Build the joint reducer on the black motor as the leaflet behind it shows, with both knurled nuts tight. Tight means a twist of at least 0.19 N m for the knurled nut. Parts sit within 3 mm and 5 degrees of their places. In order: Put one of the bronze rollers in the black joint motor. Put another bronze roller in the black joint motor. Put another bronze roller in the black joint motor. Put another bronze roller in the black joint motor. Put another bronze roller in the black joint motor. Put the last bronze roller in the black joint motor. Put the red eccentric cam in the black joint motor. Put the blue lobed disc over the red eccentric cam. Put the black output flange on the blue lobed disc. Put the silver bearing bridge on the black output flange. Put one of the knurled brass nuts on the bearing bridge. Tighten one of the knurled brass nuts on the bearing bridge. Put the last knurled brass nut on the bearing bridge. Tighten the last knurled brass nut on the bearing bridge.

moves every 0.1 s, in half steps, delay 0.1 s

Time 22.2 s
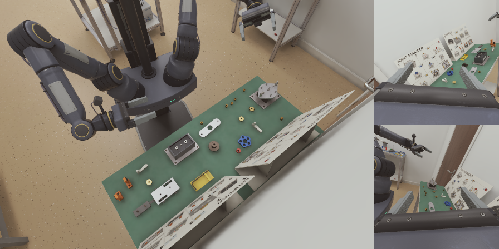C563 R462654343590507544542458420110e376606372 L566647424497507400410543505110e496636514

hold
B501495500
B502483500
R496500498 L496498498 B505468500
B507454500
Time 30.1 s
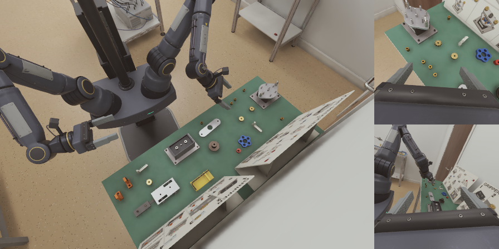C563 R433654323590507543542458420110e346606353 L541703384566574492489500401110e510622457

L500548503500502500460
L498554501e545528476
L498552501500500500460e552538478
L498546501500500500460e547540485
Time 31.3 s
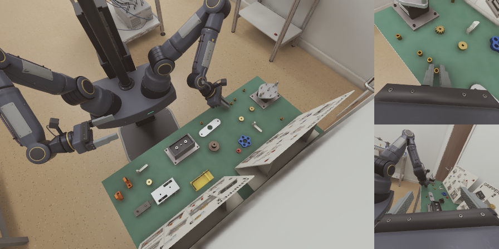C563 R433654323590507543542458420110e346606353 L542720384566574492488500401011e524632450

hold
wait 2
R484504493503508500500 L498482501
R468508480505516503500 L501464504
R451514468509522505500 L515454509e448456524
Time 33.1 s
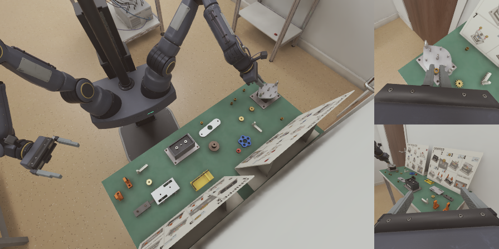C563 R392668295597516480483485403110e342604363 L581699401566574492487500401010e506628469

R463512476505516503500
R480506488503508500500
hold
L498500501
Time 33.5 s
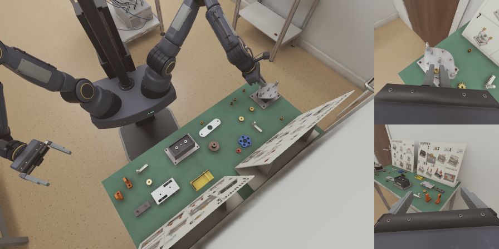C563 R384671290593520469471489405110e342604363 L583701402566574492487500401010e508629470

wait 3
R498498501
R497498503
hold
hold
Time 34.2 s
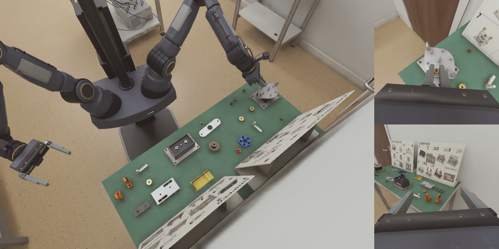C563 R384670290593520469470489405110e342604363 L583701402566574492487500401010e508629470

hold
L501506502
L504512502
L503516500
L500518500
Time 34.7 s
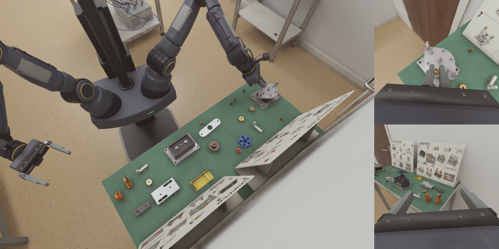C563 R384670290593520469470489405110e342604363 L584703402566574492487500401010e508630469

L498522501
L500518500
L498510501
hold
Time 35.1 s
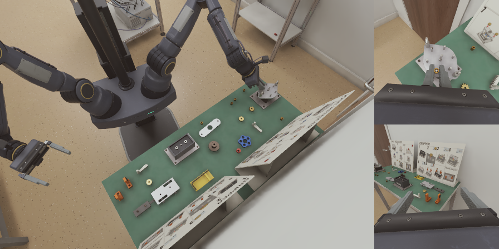C563 R384670290593520469470489405110e342604363 L584706402566574492487500401010e510631469

hold
L498500501500500500510
L498500501500500500507
hold
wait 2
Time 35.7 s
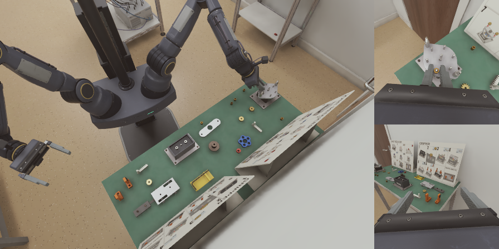C563 R384670290593520469470489405110e342604363 L584707402566574492487500401018e510632469

hold
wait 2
L500480500
L497466503500500500507
L485470507500500503500e478484505
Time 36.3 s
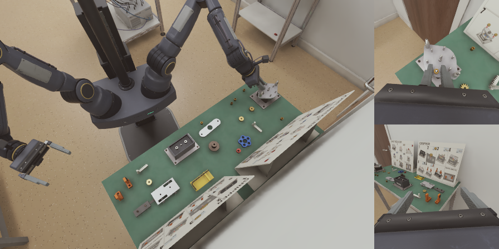C563 R384670290593520469470489405110e342604363 L584704402566574492487500401017e510631469

L472486510
L456508515501502507500
L442526521502502509500
L438538522500502510500
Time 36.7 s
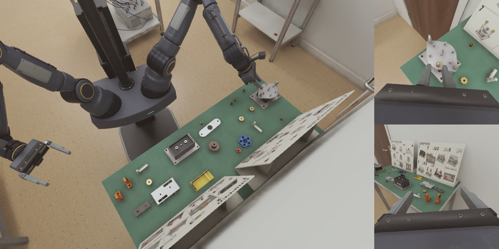C563 R384670290593520469470489405110e342604363 L577703404563577491486500401024e505628471

L444540520502502509500
L457538514
L470532511
L484518505498500501500e502512512
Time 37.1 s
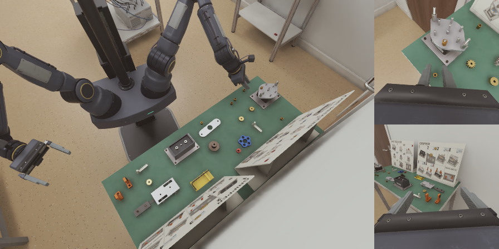C563 R383670290593520469470489405110e342604363 L567711408560580492485501401024e501627474

hold
hold
hold
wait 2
L501510502
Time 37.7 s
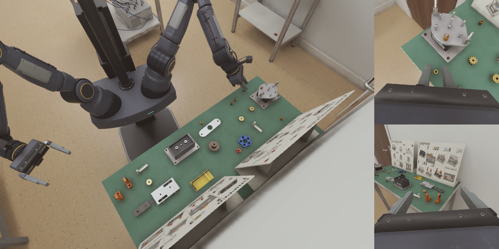C563 R384670290593520469470489405110e342604363 L566713408559580491486500401024e501629476

L501522502
L500526500
L500524500
L500524500
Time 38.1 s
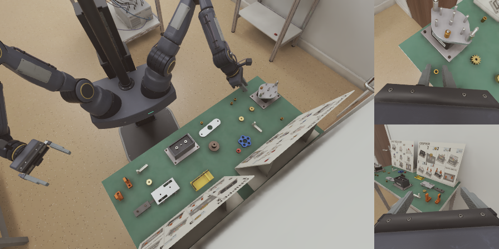C563 R384670290593520469470489405110e342604363 L566717408559580491485500401024e503631476

L500520500
L498512501
hold
L498500501
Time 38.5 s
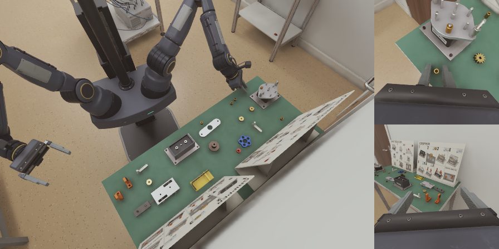C563 R384670290593520469470489405110e342604363 L566721408559580491485500401024e506634476

L498500501500500500475
hold
hold
L500498500
hold
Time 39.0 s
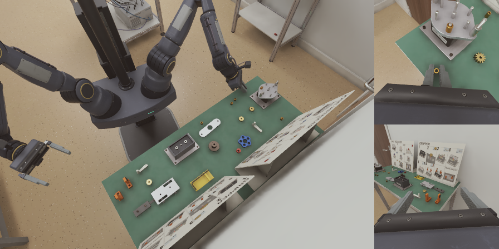C563 R384670290593520469470489405110e342604363 L566721408559580491485500401011e506634476

hold
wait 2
L498480501
L501460502
L512440496e470466488
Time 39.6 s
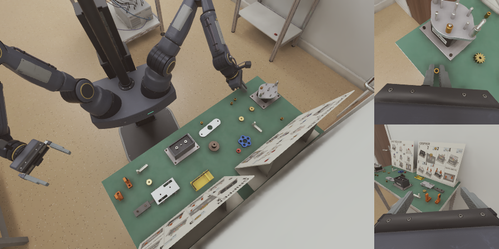C563 R384670290593520469470489405110e342604363 L566720408559580491486500401010e505633476

L527432489e480472485
L547426482500494500500e500476474
L565426478500486500500e520482461
L578432473500482500500e537492454
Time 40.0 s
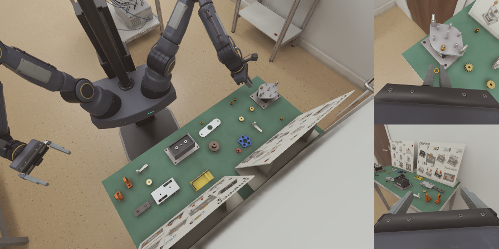C563 R383670290593520469470489405110e342604363 L572706406559580492487500401010e501626472

L581440470500482500500e546502452
L583456472500482497500e556514452
L580474471500482497500e562526455
L566506477
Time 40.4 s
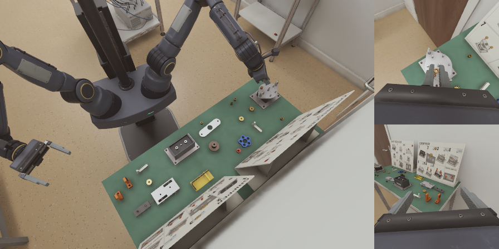C563 R384670290593520469470489405110e342604363 L588694400560580500500500400010e511626462

L546532483
L528542493
L513536497
L503520500
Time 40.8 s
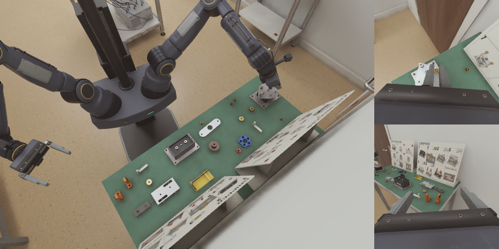C563 R384670290593520469470489405110e342604363 L599699396560580503505500400010e521633457

hold
hold
hold
L497504500
L497512500
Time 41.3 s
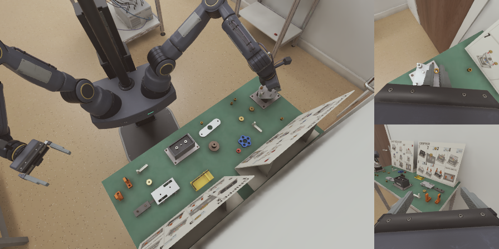C563 R384670290593520469470489405110e342604363 L600701396560580503504500400010e522635457

L497518500
L498518501
L498518501
L498514501e508514504
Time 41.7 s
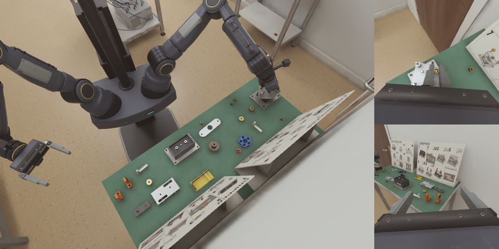C563 R384670290593520469470489405110e342604363 L600705396560580503504500400010e523636457

L498508501
hold
hold
L498498501500498500510
L498498501500498500507
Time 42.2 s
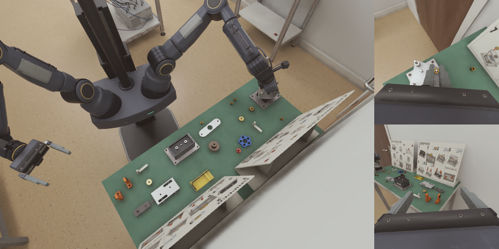C563 R384670290593520469470489405110e342604363 L600707395560580503504500400010e524638457

L498498501500500500500
hold
L498498501
hold
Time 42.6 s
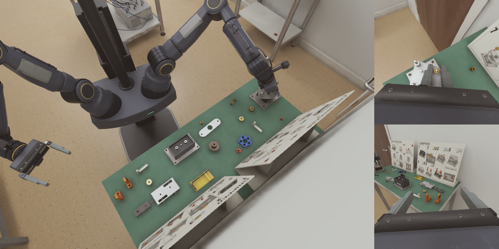C563 R384670290593520469470489405110e342604363 L600707396560580503505500400017e524638457

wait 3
L498480501
L499462498500500500507
L501456486
L504466471
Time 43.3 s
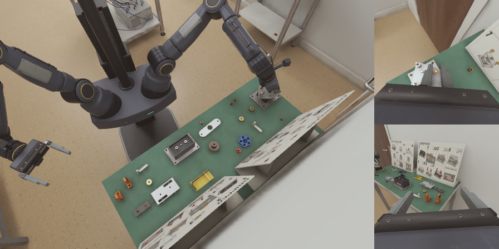C563 R384670290593520469470489405110e342604363 L600702395560580503505500400017e523636457

L512486449500504500500
L516508431500508500500e541534462
L519528415500510500500e551548451
L517540414500508500500e550552444
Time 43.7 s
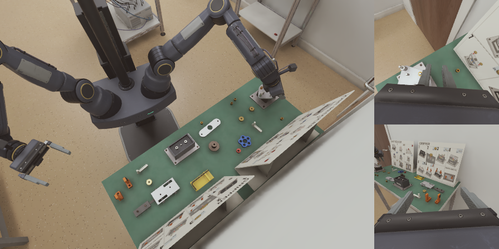C563 R384670290593520469470489405110e342604363 L602701383560580501501500400024e527638451

L517542422500506500500
L514540437499506498500
L509534457
L503526475
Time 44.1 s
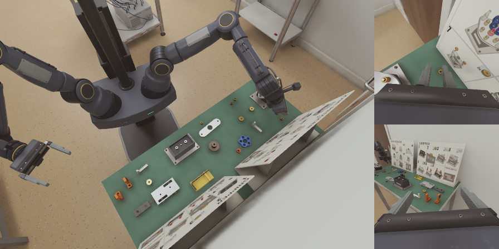C563 R384670290593520469470489405110e342604363 L606710368560580498497500400024e536648439

L501514489
hold
hold
hold
hold
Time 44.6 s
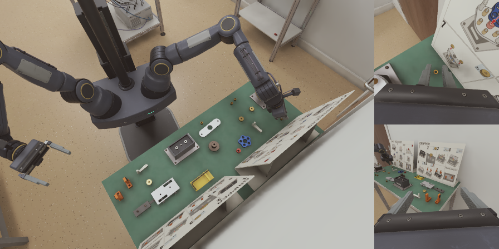C563 R384670290593520469470489405110e342604363 L606713366560580498497500400024e538650436

L498514501
L498530501e508522501
L498538501
L498532501
L498516501
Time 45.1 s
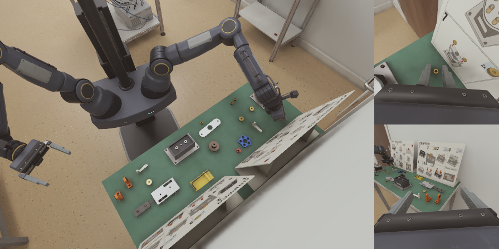C563 R384670290593520469470489405110e342604363 L607718366560580498497500400024e539654436

hold
hold
L498498501500500500475
hold
hold
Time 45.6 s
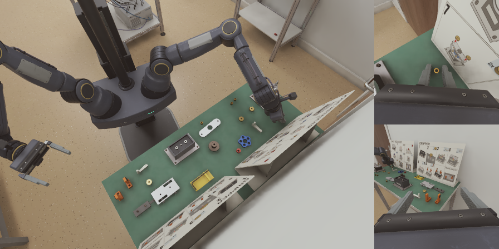C563 R384670290593520469470489405110e342604363 L607721366560580498496500400024e539655436

hold
hold
hold
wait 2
L497480503
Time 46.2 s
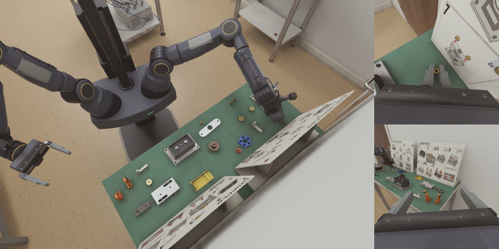C563 R384670290593520469470489405110e342604363 L607721366560580498496500400010e539655436

L497460505
L495448517
L493450529500498500500e485472523
L492456538500486500500e485476517
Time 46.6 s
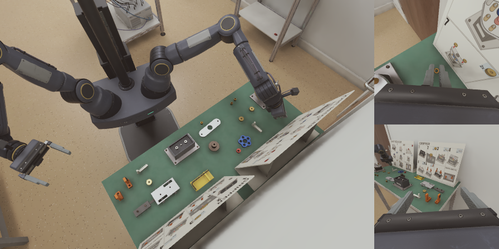C563 R384670290593520469470489405110e342604363 L606713368560580498497500400010e538651437

L491466543500474500500e488476504
L489468547500466500500e487474500
L487468554500464500500e487474503
L486466563500462500500e485474507
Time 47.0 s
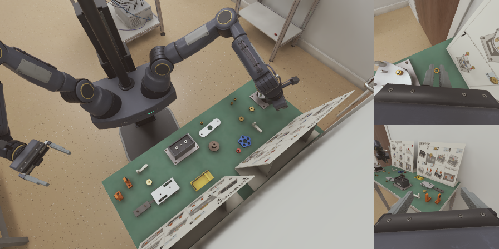C563 R384670290593520469470489405110e342604363 L604706377560580509515500401010e535645440

L486466565500462500500e484474508
L483470565501462502500e484476508
L484474562501462502500e487480506
L485480558500462500500
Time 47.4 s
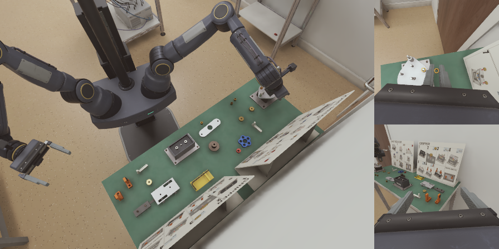C563 R384670290593520469470489405110e342604363 L602700390555580524541500409010e531640442

L487484554500464500500
L486494550500474500500
L487502547502484499500
L490514539
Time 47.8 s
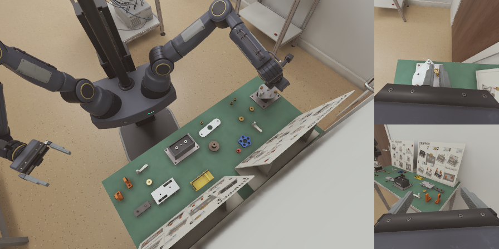C563 R384670290593520469470489405110e342604363 L599698400548580536560500420010e529636443

L493522526e498506517
L496516514
L498506504498500501500
R498498501
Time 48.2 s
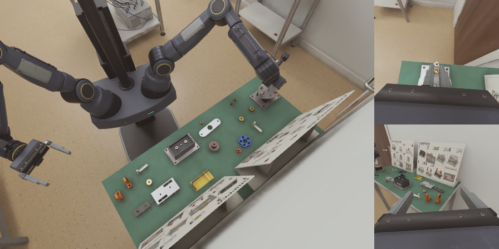C563 R384670290593520469470489405110e342604363 L598701405548580537561500421010e528636446

hold
hold
L498506501
L498512501
L497518500
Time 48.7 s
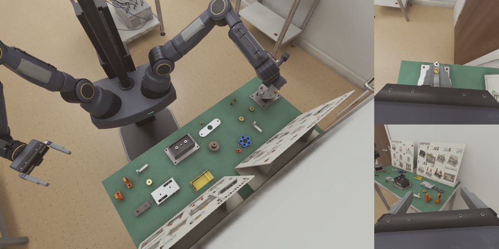C563 R384670290593520469470489405110e342604363 L598702405547580537561500421010e528637446

L497516500
L498522501
L498516501
L498508501
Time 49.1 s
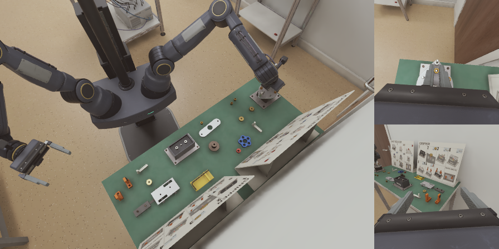C563 R384670290593520469471489405110e342604363 L598706405547580537561500421010e529638446

L498502501
hold
hold
L498502501500500500510
L498502501500500500507
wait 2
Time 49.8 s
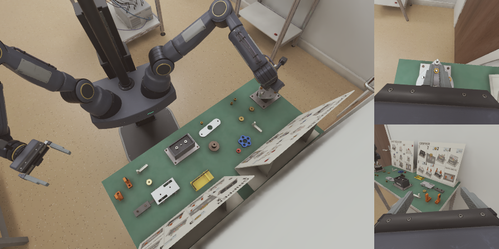C563 R384670290593520469470489405110e342604363 L598707405548580537561500421015e529638446

hold
hold
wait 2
L498478501
L494458499e490484500
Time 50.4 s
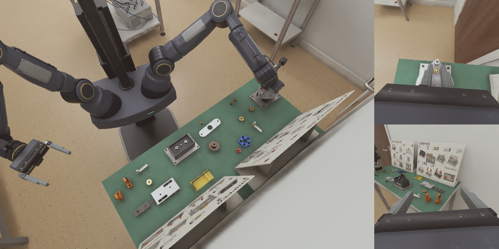C563 R384670290593520469470489405110e342604363 L598707405548580537561500421017e529639446

L482442494e483474501
L467444488500500500507e479470499
L458458483500506500500
L456474481500512500500
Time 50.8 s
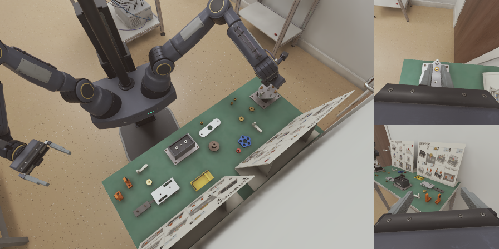C563 R384670290593520469470489405110e342604363 L595697403548580537561500421017e526634446

L458486480499522498500
L458492477500532497500
L457498476500536497500e466474522
L452500472499536498500e466476522
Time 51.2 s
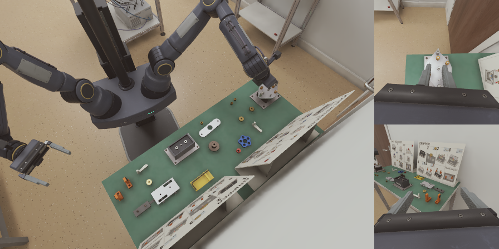C563 R384670290593520469471489405110e342604363 L587694399554579529549499413024e519627448

L446502472499536498500e464474519
L442504470499536498500e461474516
L435508465500538500500e462476513
L433510465500538500500e466480512
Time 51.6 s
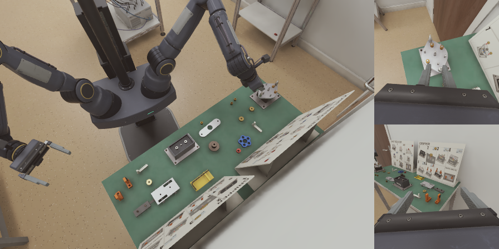C563 R384670290593520469470489405110e342604363 L576695393561578514524498403024e512621453

L431512463500538497500e473484514
L429514463500538497500e480492516
L429512463499538498500
L427512461499538498500
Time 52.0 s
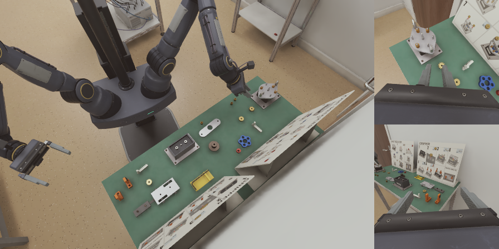C563 R384670290593520469471489405110e342604363 L561697385563577497497499400024e506618455

L426514462499538498500
L426514462499538498500
L427512464499538498500
L426512462499538498500
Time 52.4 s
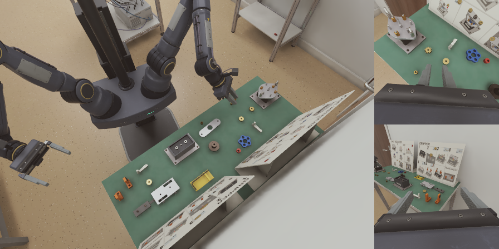C563 R384670290593520469471489405110e342604363 L546700377561576479470499405024e505620459

L426512462499538498500
L426514462500538497500
L429514463500540497500
L434514466499538498500
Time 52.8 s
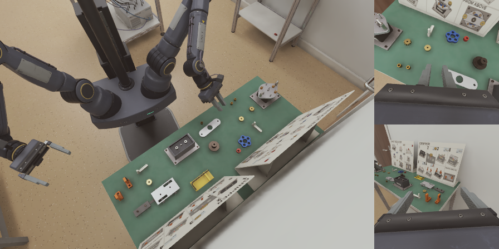C563 R384670290593520469470489405110e342604363 L531703369555575463445499417024e507622459

L440516471500536500500
L444518476500536500500e512502490
L448520478499528498500e510492471
L452524479499516498500e515488452
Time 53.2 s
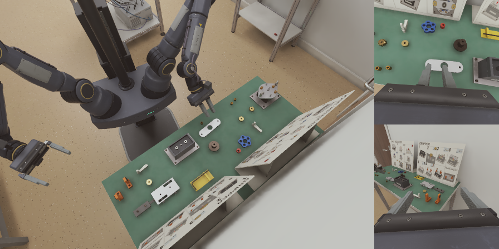C563 R384670290593520469471489405110e342604363 L518706363544575450425500434024e510622457

L463528483
L474528487
L486516496
L494506499
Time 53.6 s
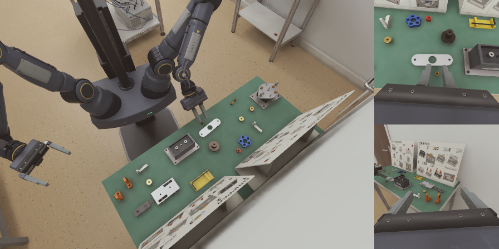C563 R383670290593520469470489405110e342604363 L510712359541574447420500440024e515622446

hold
hold
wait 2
L501498502
hold
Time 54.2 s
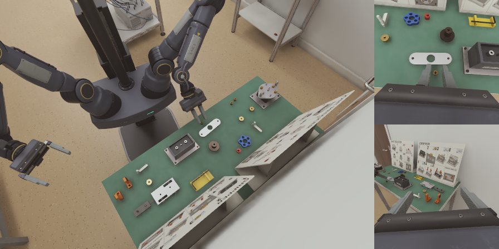C563 R384670290593520469470489405110e342604363 L509713359541574447420500440024e516622445

L501500502
hold
hold
hold
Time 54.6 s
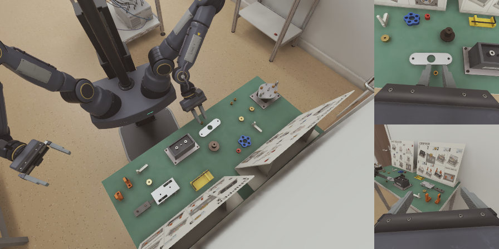C563 R384670290593520469470489405110e342604363 L510713359541574447420500440024e516622445

L500510503
L501520502
L500526500
L498526501
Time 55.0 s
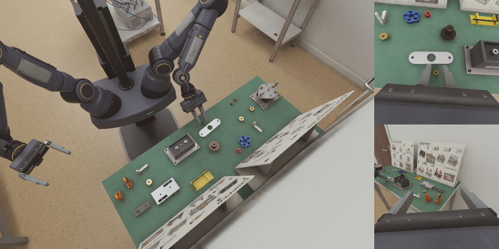C563 R384670290593520469470489405110e342604363 L510715359541574447420500440024e519625444

L498524501
L500520503
L500512503
hold
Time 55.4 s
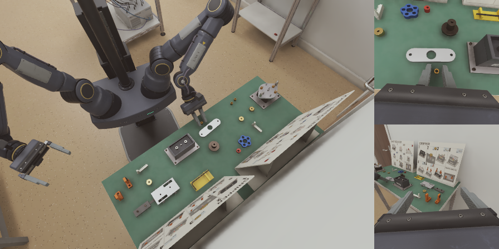C563 R384670290593520469470489405110e342604363 L510720359541574447420500440024e526632440

hold
L498498501500500500475
hold
hold
hold
